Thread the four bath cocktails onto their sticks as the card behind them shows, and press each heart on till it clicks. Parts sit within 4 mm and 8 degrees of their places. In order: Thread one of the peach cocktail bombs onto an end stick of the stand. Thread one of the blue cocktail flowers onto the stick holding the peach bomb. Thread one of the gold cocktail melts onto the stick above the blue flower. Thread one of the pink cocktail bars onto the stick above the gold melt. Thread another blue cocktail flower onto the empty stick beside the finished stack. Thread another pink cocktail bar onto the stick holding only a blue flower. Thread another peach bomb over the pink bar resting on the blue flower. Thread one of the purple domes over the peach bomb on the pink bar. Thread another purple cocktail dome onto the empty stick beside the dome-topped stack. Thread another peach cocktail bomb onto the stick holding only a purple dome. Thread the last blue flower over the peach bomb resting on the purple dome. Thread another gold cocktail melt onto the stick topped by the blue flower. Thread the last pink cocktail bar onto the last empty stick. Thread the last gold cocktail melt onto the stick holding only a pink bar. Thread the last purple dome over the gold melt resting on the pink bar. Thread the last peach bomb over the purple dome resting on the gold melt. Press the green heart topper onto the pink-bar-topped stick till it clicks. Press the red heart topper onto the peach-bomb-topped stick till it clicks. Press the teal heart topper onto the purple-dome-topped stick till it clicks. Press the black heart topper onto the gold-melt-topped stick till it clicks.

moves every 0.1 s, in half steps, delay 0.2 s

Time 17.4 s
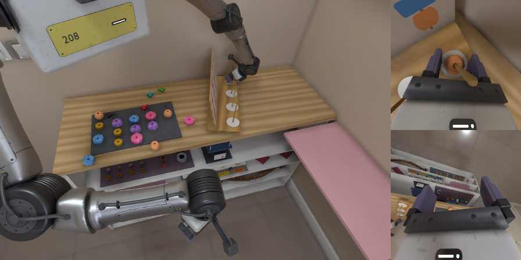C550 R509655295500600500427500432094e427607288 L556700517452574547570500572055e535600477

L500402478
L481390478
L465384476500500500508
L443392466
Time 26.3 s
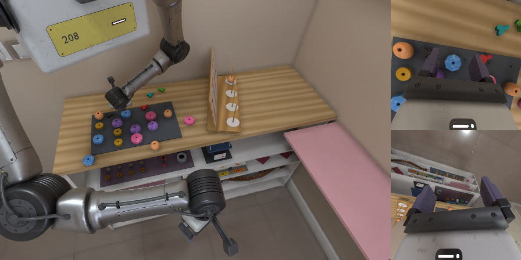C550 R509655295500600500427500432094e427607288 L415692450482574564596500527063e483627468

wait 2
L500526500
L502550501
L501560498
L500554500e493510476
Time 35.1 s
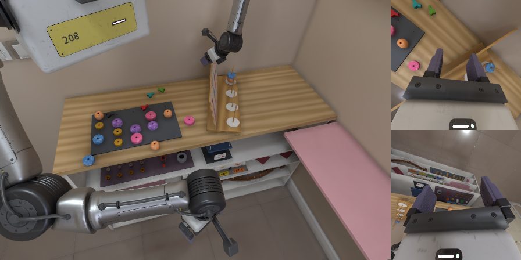C550 R509655295500600500427500432094e427607288 L516650480452574547570500571051e550540489

L400534427
L400538427
L401540425
L401540425
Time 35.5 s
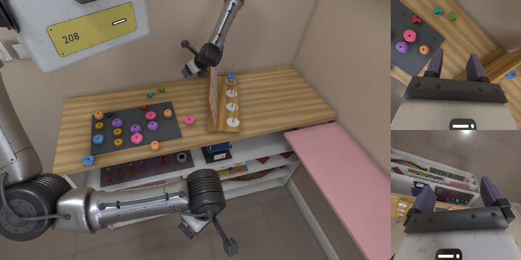C550 R509655295500600500427500432094e427607288 L494656464452574547570500571051e547559490

L403540426e447626468
L401540428
L403540426
L401540428
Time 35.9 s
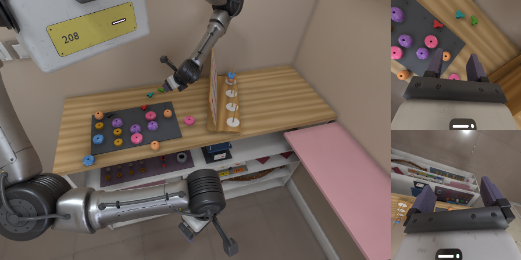C550 R509655295500600500427500432094e427607288 L473665448452574547570500571051e537587487

L401540425
L401540425
L403540426
L403540426
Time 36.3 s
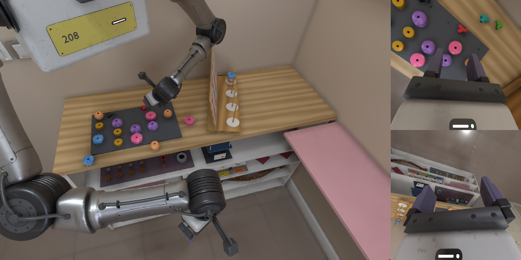C550 R509655295500600500427500432094e427607288 L452673432452574547570500571051e521611476

L403538426
L403538426
L406538431e421542424
L416536438e430532428
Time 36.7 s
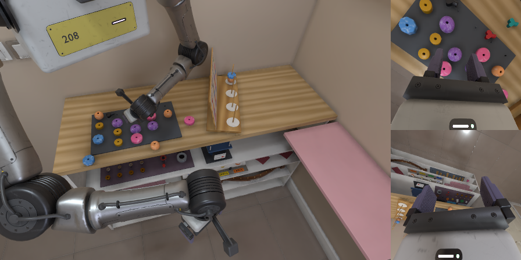C550 R509655295500600500427500432094e427607288 L431682416452574547570500571051e502626461

L439536454
L460534470
L482522488
L495508497
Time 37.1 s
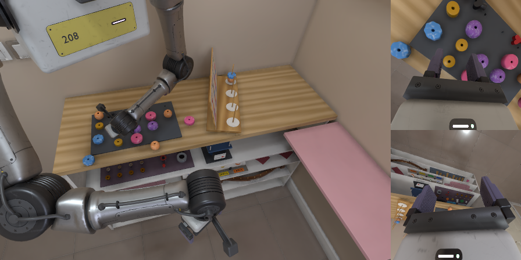C550 R508655294500600500427500432094e427607288 L416690405452574547570500571051e487634446

hold
hold
L502524501
L502550501
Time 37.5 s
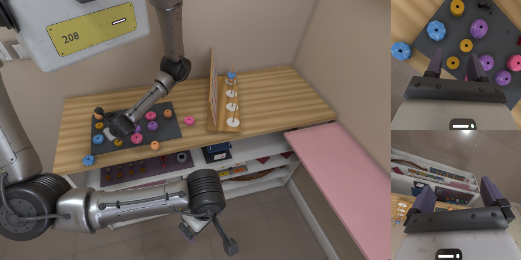C550 R509655295500600500427500432094e427607288 L414692404452574547570500571051e484634444

L503560499
L503554499
L501540498
L500526500
